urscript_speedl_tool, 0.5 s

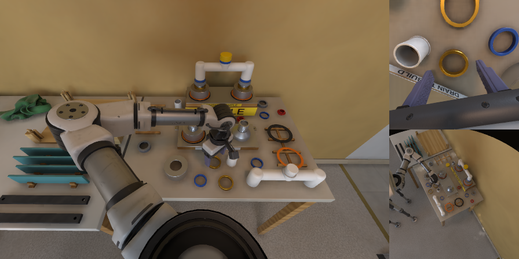R 82 573 357, -1 100 0, -75 0 -66, 74. Base. Camera 1421, 0 75 66, 100 0 0

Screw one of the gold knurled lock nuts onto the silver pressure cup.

speedl(in_tool([-0.002, -0.001, 0.051, 0.00, 0.00, 0.00]), a=5)
rq_move(83)
set_base([0.000, 0.000, 0.000])
